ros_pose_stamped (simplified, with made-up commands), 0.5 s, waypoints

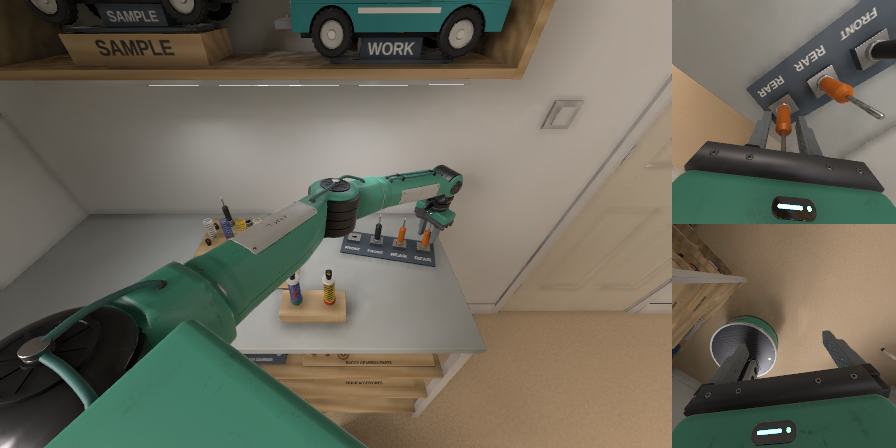R 414 -429 145, 0 0 -100, 0 -100 0, 110. L 795 89 80, 0 0 -100, 44 90 0, 36. Base. Head 31 41. Camera 128 41 661, 64 38 -66, 51 -86 0
right_pose: {position: {x: 0.4135, y: -0.4289, z: 0.1446}, orientation: {x: -1.000, y: 0.000, z: 0.001, w: 0.001}}
right_gripper: {position: 0.1100}
left_pose: {position: {x: 0.7952, y: 0.0891, z: 0.0799}, orientation: {x: -0.227, y: -0.974, z: 0.001, w: 0.001}}
left_gripper: {position: 0.0364}
base: {forward: 0.0000, left: 0.0000, turn_left: 0.000}
head: {pan: 0.535, tilt: 0.722}

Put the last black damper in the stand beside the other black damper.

right_pose: {position: {x: 0.4136, y: -0.4288, z: 0.1446}, orientation: {x: -1.000, y: 0.000, z: 0.000, w: 0.000}}
left_pose: {position: {x: 0.7953, y: 0.0916, z: 0.1031}, orientation: {x: -0.227, y: -0.974, z: 0.000, w: 0.001}}
left_gripper: {position: 0.0396}
base: {forward: 0.0000, left: -0.0001, turn_left: 0.000}
head: {pan: 0.532, tilt: 0.723}
